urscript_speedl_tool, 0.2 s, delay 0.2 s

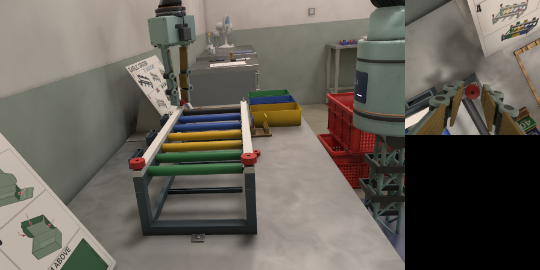R -90 205 993, 0 100 0, 66 0 75, 35. Base. Camera 372, -3 32 95, 100 9 0

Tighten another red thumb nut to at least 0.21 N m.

speedl(in_tool([0.000, 0.000, 0.000, 0.00, 0.00, 0.00]), a=5)
rq_move(235)
set_base([0.000, 0.000, 0.00])
